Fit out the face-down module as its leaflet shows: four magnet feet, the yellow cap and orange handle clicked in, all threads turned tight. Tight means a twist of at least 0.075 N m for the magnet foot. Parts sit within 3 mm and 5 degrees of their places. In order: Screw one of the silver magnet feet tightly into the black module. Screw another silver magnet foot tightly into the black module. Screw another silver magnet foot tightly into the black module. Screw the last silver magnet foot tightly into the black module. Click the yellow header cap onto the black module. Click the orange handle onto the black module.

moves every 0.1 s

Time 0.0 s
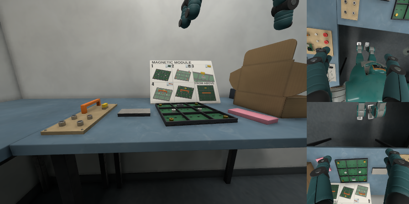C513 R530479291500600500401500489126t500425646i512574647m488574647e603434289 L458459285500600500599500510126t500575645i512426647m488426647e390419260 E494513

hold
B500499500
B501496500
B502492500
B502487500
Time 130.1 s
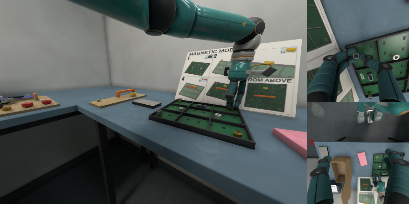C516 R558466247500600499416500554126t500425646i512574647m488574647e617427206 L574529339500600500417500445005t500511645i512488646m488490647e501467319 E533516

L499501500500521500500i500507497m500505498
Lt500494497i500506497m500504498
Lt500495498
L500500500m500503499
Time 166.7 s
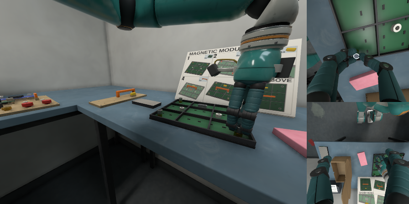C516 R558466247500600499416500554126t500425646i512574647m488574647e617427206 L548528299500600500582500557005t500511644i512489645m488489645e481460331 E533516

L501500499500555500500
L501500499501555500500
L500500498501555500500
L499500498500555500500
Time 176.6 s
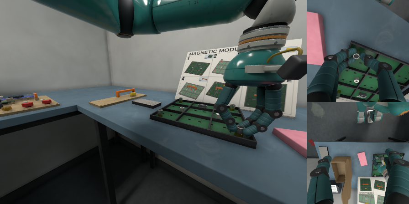C516 R558466247500600499416500554126t500425646i512574647m488574647e617427206 L547528298500600500403500523007t500512646i512488647m488488647e480464332 E533516

L500500499500487500500t500503500i500496500m500497500
L501500499500471500500t500504500i500495500m500496500
L501500499500456500500t500505500i500494500m500494500
L501500499500449500500i500496500m500496500
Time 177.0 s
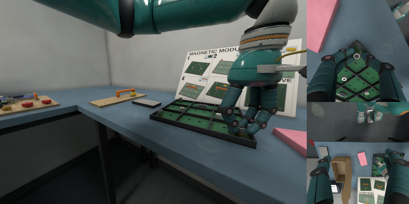C516 R558466247500600499416500554126t500425646i512574647m488574647e617427206 L547528298500600500403500474017t500517646i512483647m488483647e480465332 E533516

L501500499500448500500i500498500m500498500e502495499
L501500499500448500500t500502500
L501500500500447500500
L501500500500447500500
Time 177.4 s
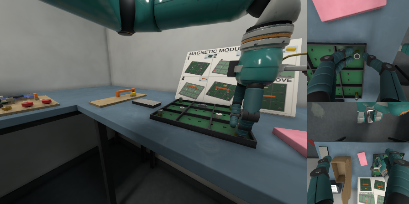C516 R558466247500600499416500554126t500425646i512574647m488574647e617427206 L547528298500600500450500413020t500519646i512482647m488482647e481463332 E533516

L501500500500447500500
L501500500500448500500
L501500501500447500500e500497500
L501500501500447500500
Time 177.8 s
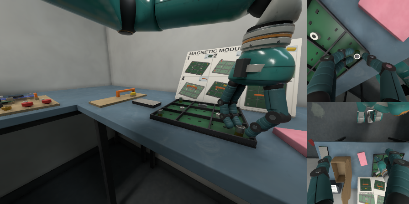C516 R558466247500600499416500554126t500425646i512574647m488574647e617426206 L548528298500600500527500404020t500519646i512482647m488482647e481463331 E533516

L501500501500448500500
L501500500500448500500
L500500500500448500500
L500500501500448500500e499496500
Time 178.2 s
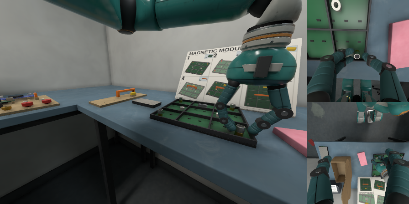C516 R558465247500600499416500554126t500425646i512574647m488574647e617426206 L548528298500600500587500451020t500519646i512482647m488482647e481462331 E533516

L500500501500451500500
L500500500500469500500
L500500500500489500500
hold
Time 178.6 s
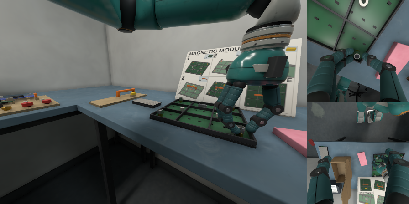C516 R558466247500600499416501554126t500425646i512574647m488574647e617426206 L548528298500600500599500486020t500519646i512482647m488482647e481461331 E533516

hold
Lt500496500i500505500m500504500
Lt500495500m500505500
Lt500495500i500505500m500505500
Lt500495500i500505500m500505500
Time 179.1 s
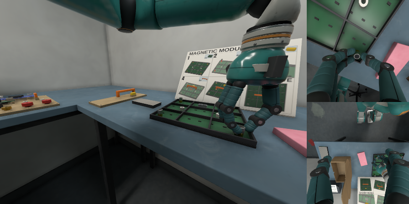C516 R558466247500600499416500554126t500425646i512574647m488574647e617426206 L548528298500600500599500486011t500515646i512486647m488486647e481461331 E533516

Lt500497499i500503499m500502499
Lt500493497i500505498m500505498
L500501500500503500500t500492496i500506497m500506497
L500501500500517500500i500504498m500505498
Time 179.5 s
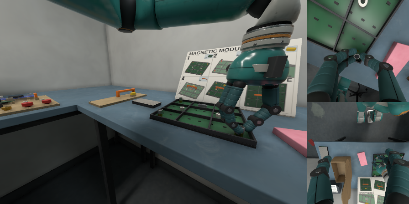C516 R558466247500600499416500554126t500425646i512574647m488574647e617426206 L548528298500600500599500484006t500512645i512490646m488488646e481461331 E533516

L500500499500532500500t500492497i500505499m500506498
L500500499501543500500t500491497i500504499m500507498
L500500498500548500500i500505499
L499500498500549500500t500491496i500505498m500508497e500499500
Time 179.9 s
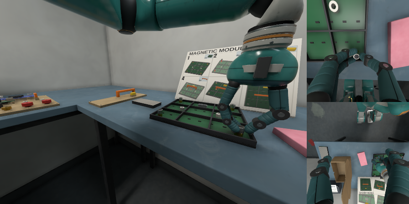C516 R558465247500600499416500554126t500425646i512574647m488574647e617426206 L548528298500600500574500432005t500511645i512491646m488488646e481463331 E533516

L499500499500550500500t500491496
L499500499500551500500t500490496i500506498m500509497
L499500499500551500500
L499500499500550500500t500492496i500505498m500508497
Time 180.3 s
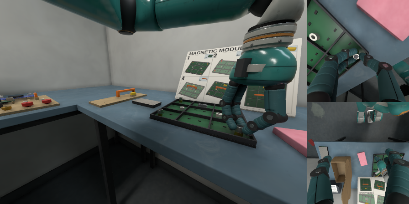C516 R558465247500600499416500554126t500425646i512574647m488574647e617426206 L548528297500600500506500400004t500511645i512491646m488488646e481463331 E533516

L498501500500550500500t500493497m500507498
L498501500500551500500i500504498e499498500
L499500501500548500500t500494498i500503499
L499501501500538500500
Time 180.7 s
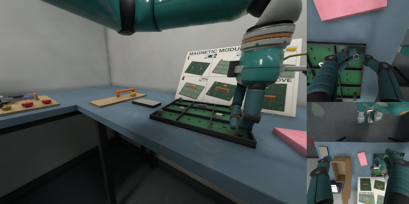C516 R558466247500600499416500554126t500425646i512574647m488574647e617426206 L547528297500600500437500422005t500511645i512491646m488488646e481463332 E533516

L500501501500525500500
L500501500500513500500m500505498
Li500502499
L500501500500501500500t500494497
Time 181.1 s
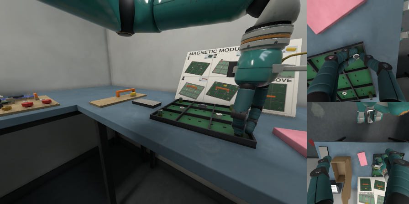C516 R558466247500600499416501554126t500425646i512574647m488574647e617427206 L547528297500600500420500440005t500512645i512491646m488488646e480463332 E533516

Lt500495498
hold
Lt500492497i500504499m500507498
Lt500485492i500510496m500513494
Lt500478488i500515493m500519492
L500500500500505500500t500478488m500519491
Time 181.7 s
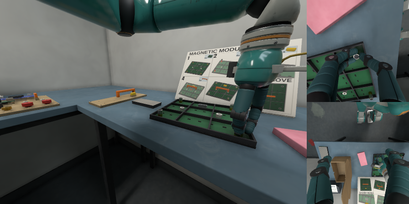C516 R558466247500600499416500554126t500425646i512574647m488574647e617427206 L547528297500600500420500440003t500510644i512492645m488489646e480464332 E533516

L500500500500512500500
L500500500500519500500
L500500500500524500500
L500500501500529500500
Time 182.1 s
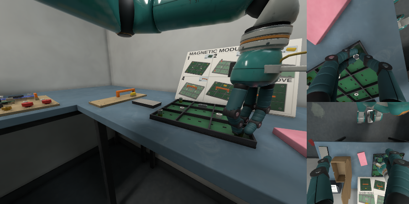C516 R558466247500600499416500554126t500425646i512574647m488574647e617426206 L547528297500600500405500467002t500510644i512492645m488489646e480464332 E533516

L500500501500532500500
L500500501500529500500
L500500500500523500500i500515492m500517492
L500500500500517500500
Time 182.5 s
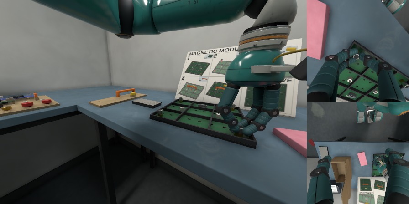C516 R558466247500600499416500554126t500425646i512574647m488574647e617426206 L547528298500600500400500506002t500510644i512492645m488490646e480465332 E533516

L501500500500513501500
L501500500500509501500
L500500500500505500500
hold
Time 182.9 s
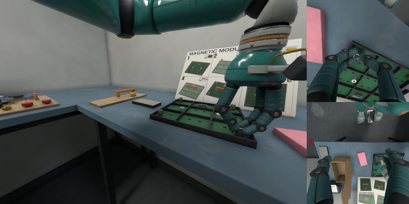C516 R558466247500600499416500554126t500425646i512574647m488574647e617426206 L547528298500600500401500517002t500510644i512491645m488490646e480465332 E533516

hold
Lt500481490i500514494m500514494
Lt500492495i500504497m500505497
Lt500505500i500494501m500495500
Lt500510501i500490501m500491501
Lt500510501i500490501m500490501
Lt500507501i500492501m500492501
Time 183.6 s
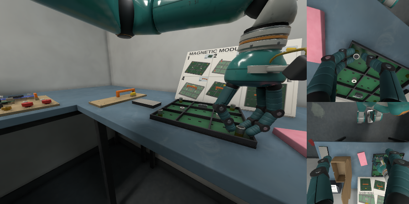C516 R558466247500600499416500554126t500425646i512574647m488574647e617426206 L547528298500600500401500517018t500518645i512483646m488483646e480465332 E533516

Lt500502501i500497501m500497501
Lm500501500
Lt500499500
L500499500m500501500
L500493500500499500500
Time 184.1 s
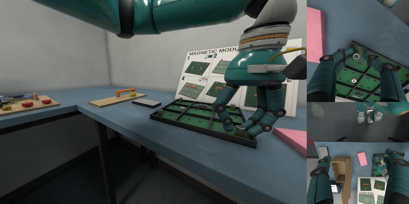C516 R558466247500600499416500554126t500425646i512574647m488574647e617427206 L547528298500600500401500517022t500520646i512481647m488481647e480465332 E533516

L499483502500495500500
L493478509500489500500i500501500
L484480520500481500500e478484506
L475484532500473500500
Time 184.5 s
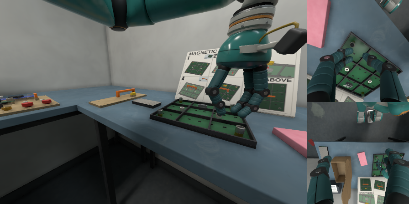C516 R558466247500600499416500554126t500425646i512574647m488574647e617427206 L542519304500600500400500495022t500520645i512481647m488481647e475460333 E533516

L468488542500467500500
L464490547500464500500
L463492548499463500500
L462493548500463500500
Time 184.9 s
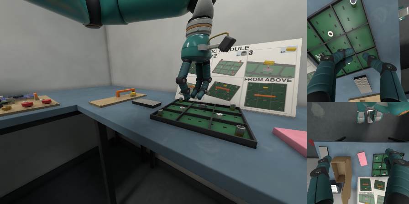C516 R558466247500600499416500554126t500425646i512574647m488574647e617427206 L527515324501600500417500444021t500520645i512482647m488481647e455457337 E533516

L462493548500463501500e458491499
L463493548500463501500
L463492548500463500500
L462493548500463500500
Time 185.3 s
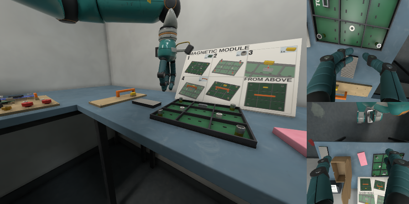C516 R558465247500600499416500554126t500425646i512574647m488574647e617426206 L510512346500600499460500408021t500520645i512482647m488481647e438454335 E533516

L463493548501463500500
L463493548501463500500
L462493549500463501500
L462493548500463501500e488495495
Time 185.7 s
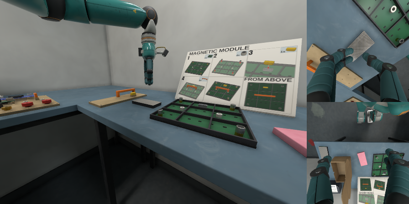C516 R558465247500600499416500554126t500425646i512574647m488574647e617426206 L494509367500600499515499401021t500520645i512482647m488481647e428453333 E533516

L463493548501463500500
L464493547501464500500
L464495545501465501500
L469499540501469501500
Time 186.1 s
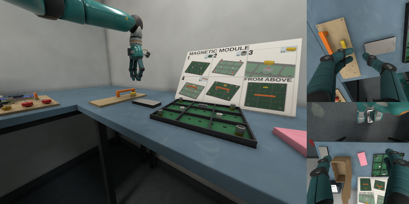C516 R558465247500600499416500554126t500425646i512574647m488574647e617426206 L479506387500600500564500423021t500520645i512482647m488481647e427453333 E533516

L475505532501475500500
L482512523501482500500
L490519514501491500500
L496521507
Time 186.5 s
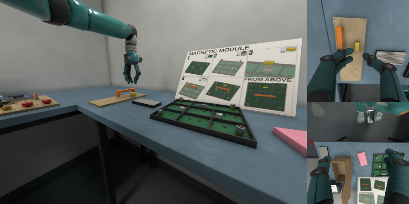C516 R558465247500600499416500554126t500425646i512574647m488574647e617426206 L472512396500600500580500440021t500520645i512482647m488481647e429456334 E533516

L498518502
L499511500
L500505500
L500502500
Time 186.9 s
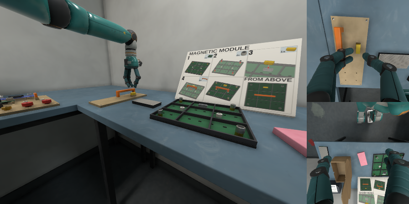C516 R558465247500600499416500554126t500425646i512574647m488574647e617426206 L472516396500600500580500439021t500520645i512482647m488481647e429458334 E533516

hold
hold
L500507500
L501515499
